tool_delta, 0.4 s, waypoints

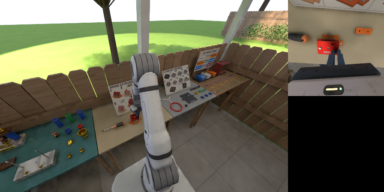R -55 678 547, 0 100 -1, 80 1 60, 8. Base. Camera 768, 0 65 76, 100 0 0

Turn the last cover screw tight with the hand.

R500500500500500524515 B500500500
